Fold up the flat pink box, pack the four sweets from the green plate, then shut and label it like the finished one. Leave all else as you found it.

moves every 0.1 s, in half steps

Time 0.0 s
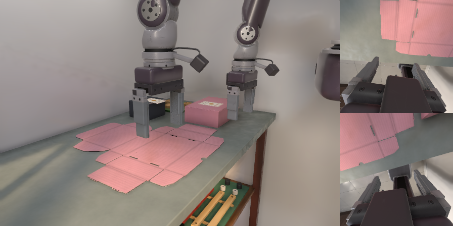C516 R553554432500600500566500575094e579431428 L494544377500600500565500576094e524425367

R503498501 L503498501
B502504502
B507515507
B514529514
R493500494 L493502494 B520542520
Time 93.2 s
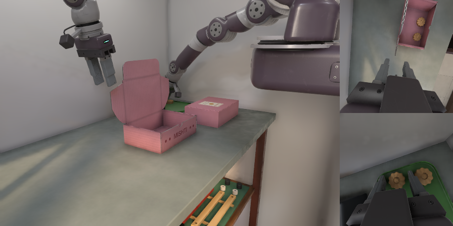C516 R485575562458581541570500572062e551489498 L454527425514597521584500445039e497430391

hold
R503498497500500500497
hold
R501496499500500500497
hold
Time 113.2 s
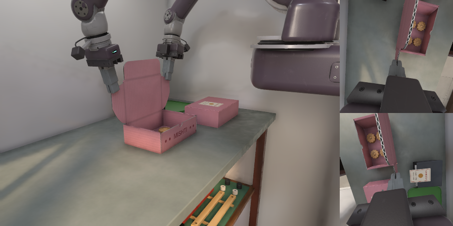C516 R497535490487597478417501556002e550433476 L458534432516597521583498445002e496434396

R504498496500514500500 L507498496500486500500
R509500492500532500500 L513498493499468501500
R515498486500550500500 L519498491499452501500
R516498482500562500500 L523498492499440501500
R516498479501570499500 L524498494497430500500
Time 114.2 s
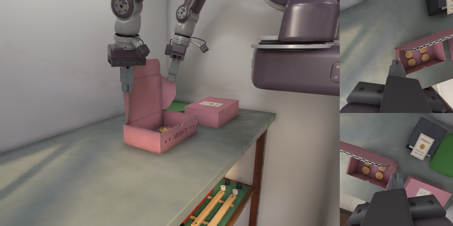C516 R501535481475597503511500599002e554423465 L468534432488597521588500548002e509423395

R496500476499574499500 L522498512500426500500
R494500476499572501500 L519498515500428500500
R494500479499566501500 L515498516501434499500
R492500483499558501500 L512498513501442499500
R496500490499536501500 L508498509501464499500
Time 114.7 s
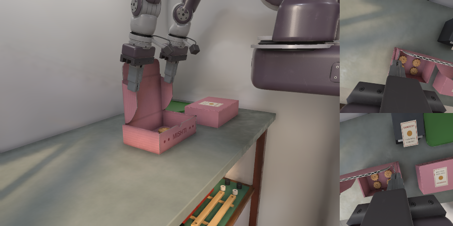C516 R499535476480597516561499579002e551423457 L471534435478597512551501586002e514421402

L504498502500484500500
hold
hold
R501498499500500500500
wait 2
R503498500
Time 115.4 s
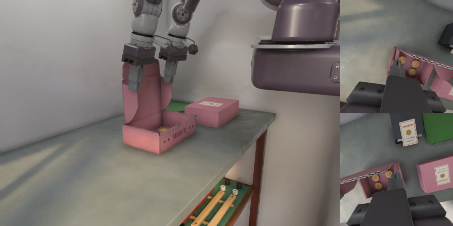C516 R498535476481597516564500577002e551424456 L472534436478597511546501589002e514421402

R501498499500500500500
hold
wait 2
R503498500500500500540 L501498499500500500540
R503498500500500500540 L501498499500500500540
R501498499500502500528 L503498500500500500525
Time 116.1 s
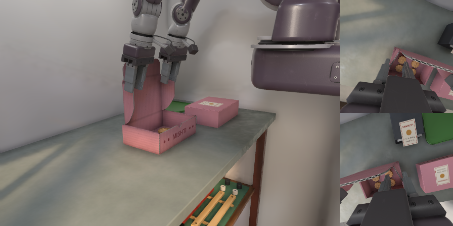C516 R498535476481597516564500577042e551424456 L472534436478597511546501589042e514421402

hold
hold
R510490507 L495492489502496496500
R521478522497500497491 L485478473503494489500
R522456520496498496500 L474464458505492482500
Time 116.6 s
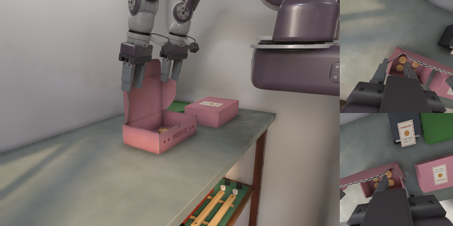C516 R500533478482597516565500576039e553422457 L470532433481598511544498590047e513420400

R514436506496494496477 L466452452505490479505
R499420487497494497500 L459458456505490479500
R484414471497494494484 L453474465505490479511
R466424464496494493500 L447500476505490479500
R452440463495492494500 L441520487505490479508
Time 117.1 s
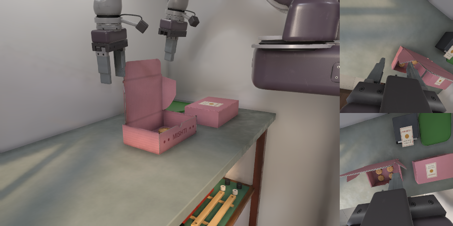C516 R498514474485598512561500579000e559414454 L459524423499599515534486593061e504420391

R439466467496492496500 L456534503505490479500
R427490473496494496500 L481540518505490479505
R431504480496496496500 L503538527505490482500
R447506484497496497500 L518532530503492486500
R469504491 L521518522503496492500
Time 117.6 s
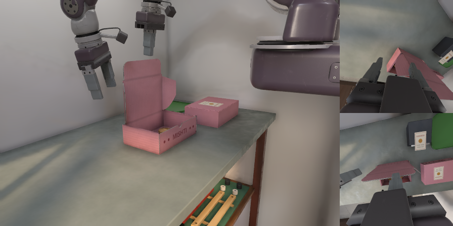C516 R480511468489599508557500582000e549422452 L453534427515597520522477595074e493433394

R490500495 L514506509
R501498499
L503498500
hold
hold
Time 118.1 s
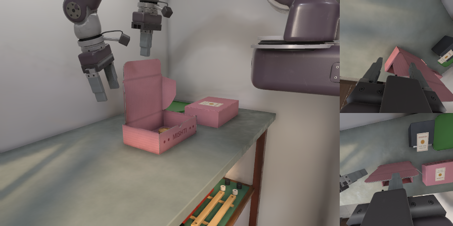C516 R479511467489599508556500583000e547423452 L455535429517596521522476595074e493434394

hold
R503498503 L501498501
hold
hold
R503500500
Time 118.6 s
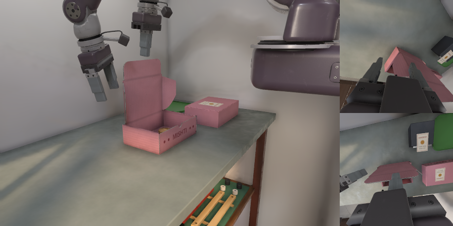C516 R479511468489599508556500583000e547423452 L454535429517596521522476595074e493435394

R504510499
R506518497
R510518496
R519512491
R536516477
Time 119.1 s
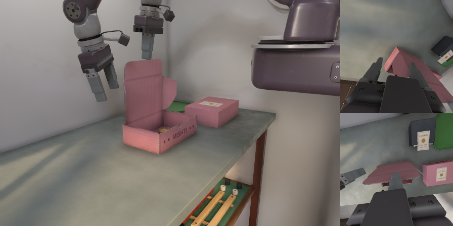C516 R481514466488599508556500583000e548423452 L455535429517596521522476595074e493435394

R553522466
R562532458
R566544457
R563556459
R556566463
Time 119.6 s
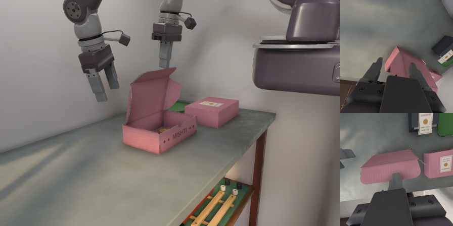C516 R496522455488599508556500583000e554417447 L455535429517596521522476595074e492435395

R545570472
R539570477
R529564484
R517556492
R506546500
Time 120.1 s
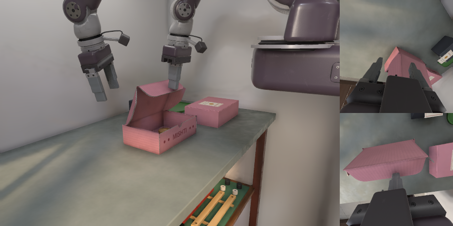C516 R502537451488599508556500583000e551422445 L455535429517596521522476595074e493435394

R498536504
R497520506
hold
hold
hold
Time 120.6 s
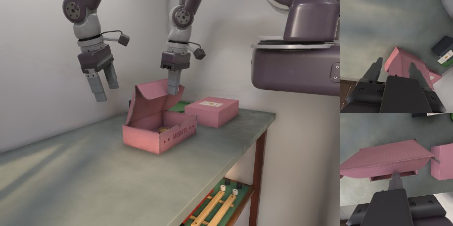C516 R502541451488599508556500583000e548426445 L455535429517596521522476595074e493435394

hold
R520484498494504500500
R538464497492510500510
R553450521489516500507
R562446551486518500508
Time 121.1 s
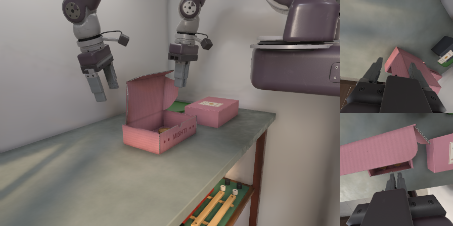C516 R509533454489599503563505578005e554419447 L454535429517596521522475595074e493435394

R563450578484518498500
R555456596484518498514 L506498503
R532466607483520497500 L515500516496500501500
R507474612483520497530 L526500530493498501500
R474488610485520495500 L529500536491498503500
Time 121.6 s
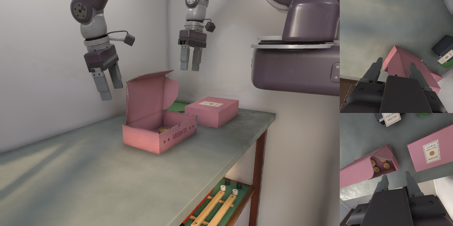C516 R517524480490599489575515565050e564414463 L458536433516597518521479595074e494434397

R446500600486520497526 L525500532494500503500
R431514576487520498500 L516500517
R428524546489518500500 L506498503
R431538505492512500500 L502496496500500500500
R441546473
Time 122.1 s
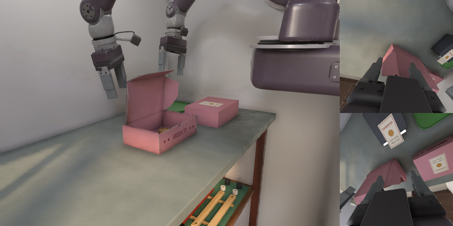C516 R499531492491597480583519552075e553429476 L460536436515598516521481596074e497434400

R456542459 L503498497
R470530462
R485516478 L503498500
hold
hold
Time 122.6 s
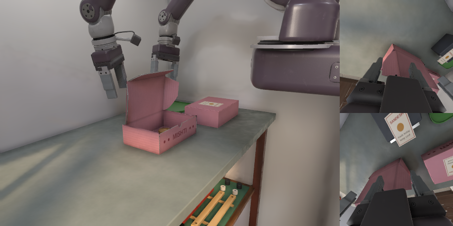C516 R494537486490597480583519552075e547435473 L460536436515598516521481596074e497434400

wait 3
R503498497
R502498496 L503498497
hold
hold
L501498499
hold
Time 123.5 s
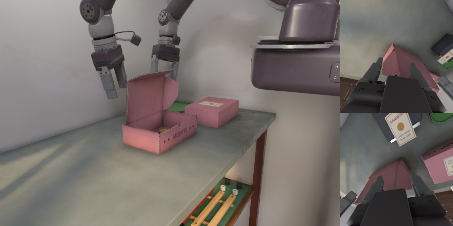C516 R494537486490597480583519552075e547434473 L460536436515598516521481596074e497434400

R502500484 L515500505
R501502458 L539504518
R496504440 L552506528
R489502442500500503500 L550502533503502500500
R490502454497498506500 L542502524506504497500
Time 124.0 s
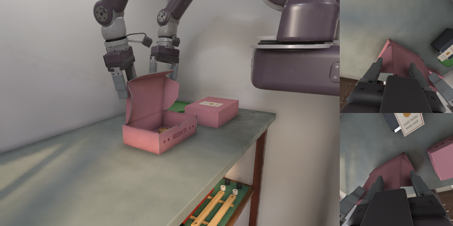C516 R493538476489597480583520552075e545433468 L469537441515598516522481596075e501432403

R502506465494494508500 L537506507510506496500
R519514468490490512500 L536514491514508495500
R532522467487486515500 L540522478519514493500
R538528470487482515500 L542528474519518491500
R536534471487478515500 L542534474517522492500
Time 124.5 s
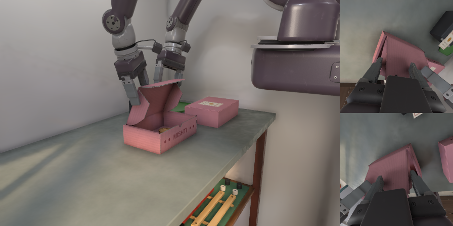C516 R497543467482594471575532558075e547433467 L478541440522594527530467590075e501432401

R530536474488478511500 L535536478513522493500
R523532481493480507500 L527534485509520495500
R515524486496484504500 L519526491506516495500
R510516490497490503500 L513516493503510497500
R506508495497494503500 L507508496503506500500
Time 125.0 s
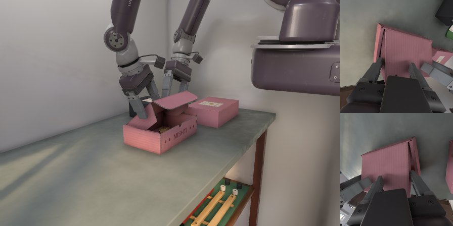C516 R503550463482591462562541567075e547438470 L484549436531590530542459581075e497438400

hold
hold
L503500500
hold
R504500499495496494511 L497494497
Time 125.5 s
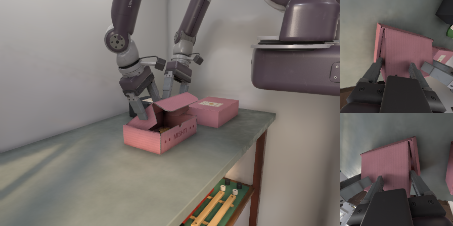C516 R503551463482590461561541567075e547439470 L484550436531590530543459580075e497438400

R508504503489490486500 L489482491
R510504505488490484500 L475478482500502503465
R508504503 L463486472501504510500
R506502500497498497500 L454492466504506516460
L453494462505508517467
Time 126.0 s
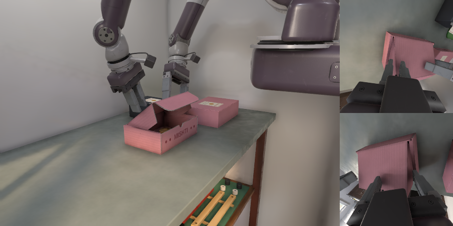C516 R504552463492588454561541568087e545443473 L476546429525592530549461578007e496436395

L474510464504508513480
L509534466501504507500
L530552480
L526556498
L518548510
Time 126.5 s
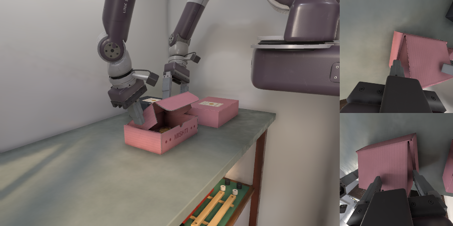C516 R504552463492588454561541568087e545443473 L477557425522593531553462576000e494441393

L512534513
R504494502517498495500 L510524507
R507484504543498484500 L506520503
R508474503563502476500 L504516499
R508468500573506475500
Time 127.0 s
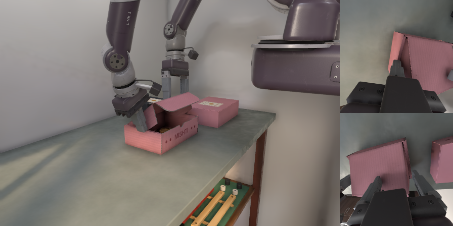C516 R505548464503599484564511576087e544436464 L479562426521593531553462576000e493446396

R507470493566516474500
R507474487550532469500
R509482483532542475500
R508490479513542493500
R506498472500544508500
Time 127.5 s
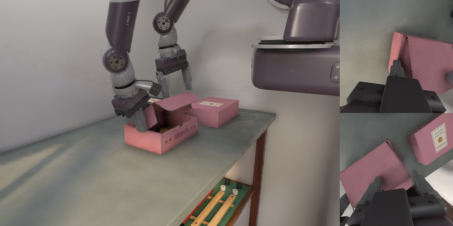C516 R507543460519598511583478551086e541434449 L479562426522592531553462576000e492446395

R508500465494550517500
R508502459494556520500
R507500458492558521500
R504500463492552518500
R505500473495538513500
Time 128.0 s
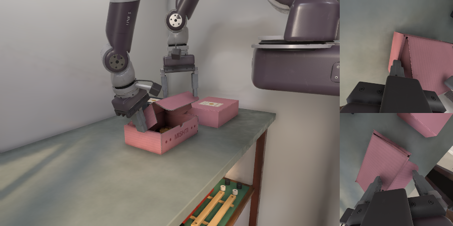C516 R508544451504600500600496506086e545429448 L478562426522592531553462576000e492446395

R505500482497524508500
hold
hold
hold
R504504496495496510500 L503512497
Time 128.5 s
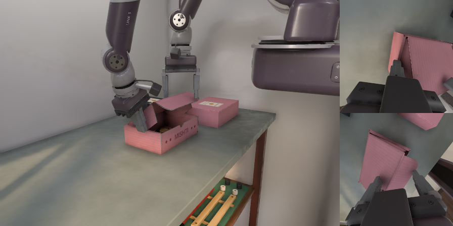C516 R509544449501600498600499499086e547428447 L479562426522592531553462576000e492446395

R504510493491492522500 L503514497
R503514497485484531500
R498514507484476532500
R494512514481468529500 L503516497
R490510515481460524500
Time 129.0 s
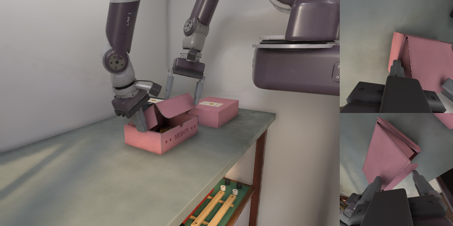C516 R509547450478596481595525517087e554430453 L479562426522592532553461576000e492447395

R487508512483456516500
R486504511487458512500
R488504508493466507500
R493504507497474503500
R496504504499484501500
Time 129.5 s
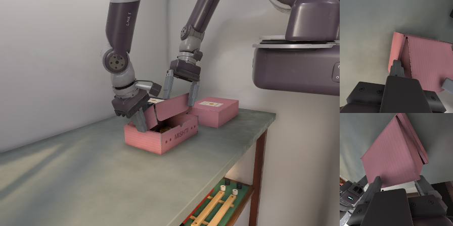C516 R507548452480592465584534541087e555437460 L479562426522592532553461576000e492447395

hold
R497502503
hold
R498504504
R504514499500498503500
R510524496
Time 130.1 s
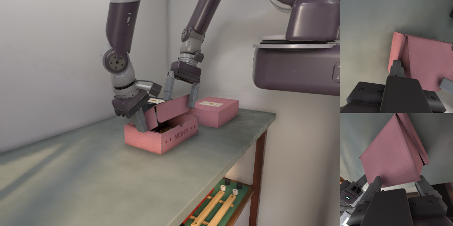C516 R507550451479591465584535541087e555438460 L479562426522592532553461576000e492447395

R514530495
R514530495503500497500
R513526496507502490500
R513522496510504485500 L503512497
R514520492515518478500 L506500497
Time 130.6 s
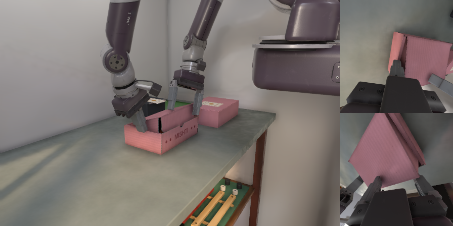C516 R511557450484594469588528539087e553441459 L479562426522592532553462576000e492447395

R517520486518532472500 L506488495496502501500
R517520484518534472500 L500476486
R516520485513530476500 L489470477
R514518489509522483500 L487466474
R510516493505514487500 L486466477
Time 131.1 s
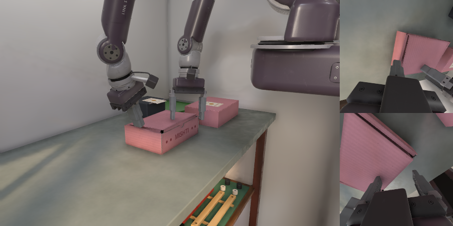C516 R514562447497599484598506517087e544440452 L477556422522593530554463576000e493441392

R507514496502506493500 L493476487500500500500
R504512499
hold
hold
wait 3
L501500501
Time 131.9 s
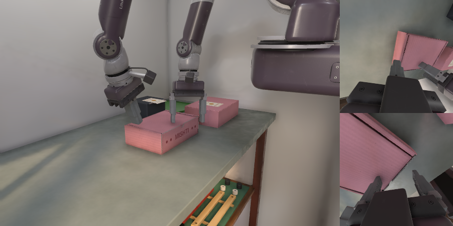C516 R514563446498599484599504515087e543442452 L476554421522593530553463576000e493439391

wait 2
L503498500
hold
R506498500 L503498500501504501500
R506480500 L503492500505518506500
R501460501503502500500 L503486503508532512500
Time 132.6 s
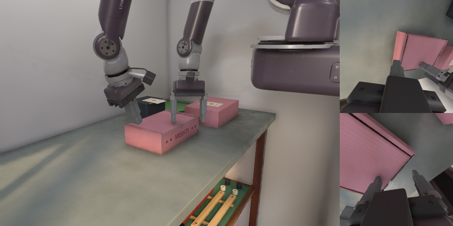C516 R515562446499599484599504515086e543441452 L476554421522593531558462572000e493439391

R494452508517506503500 L503486506511546514500
R487454518532512508483 L504488510514556517500
R476452536529520522500 L504490516516562520500
R467448556514528539466 L505490523515564522500
R470452578504532548500 L506492533515564522500
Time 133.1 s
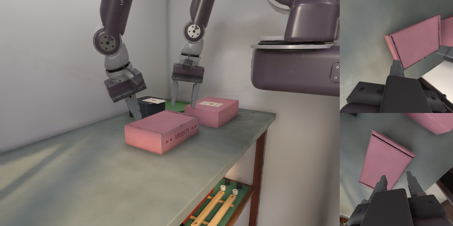C516 R509550453482598502598518503048e548429449 L476551424522593531590469530000e496438392

R473460597506536553485 L509494541515566522500
R477474604507536554500 L507496543516566523500
R481482608510538557500 L506496544518566522500
R487494606511536555500e496540554 L506496541516564520500
R493506606513536554500 L505498537516562520500
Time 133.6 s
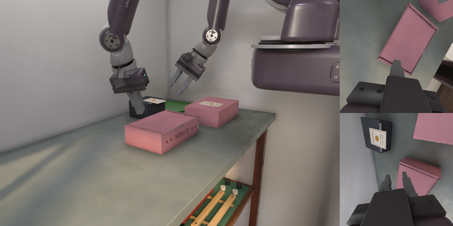C516 R503543479441579519575562476033e554430462 L477550435522593530594488469000e499440398

R493516597514532553500 L505498528514552517500
R493522586516528549500 L504498521510538513500
R494528561519530532500 L504498510505520506500
R493528534519536515500 L503498503503508503500
R494518511515528505500
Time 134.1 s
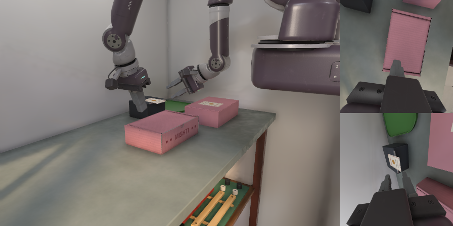C516 R500549498428552547542586469033e547450468 L477550440522593530581500442000e500441400

R499508499507514502500
hold
R504500502
R503500503501500499503
R496510507501502501500
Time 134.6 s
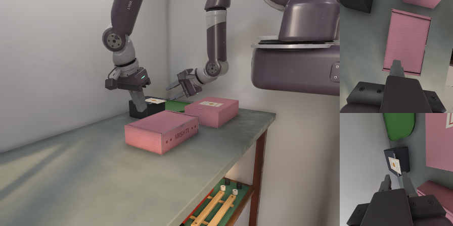C516 R500551499431550553539587470036e545453465 L477550440522593530581500442000e500441400

R485524514503504503500
R474534525503504503500
R465534533504504504500 L501500499
R468524530504504504500
R474508525503502503503
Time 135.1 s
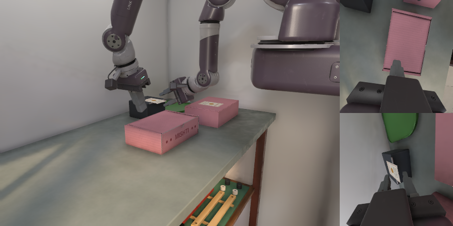C516 R493558504431546556536589471036e542463468 L477550440522593531581500442000e500441400

R485500514
hold
hold
R501498499500500500461
hold
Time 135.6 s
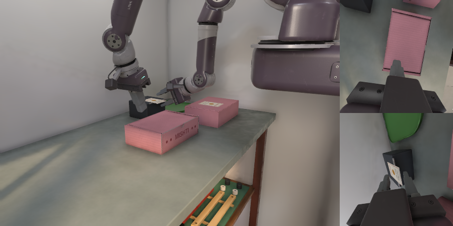C516 R490558507431545557535589471028e542464469 L477550440522593531581500442000e500441400

hold
hold
hold
hold
hold
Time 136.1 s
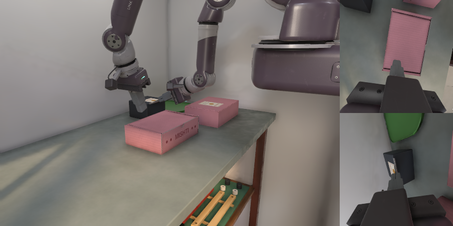C516 R490558507431545557535589472000e542464468 L477550440522593531581500442000e500442400

hold
R500482503
R498462504
R499444501
R502444496499500499500
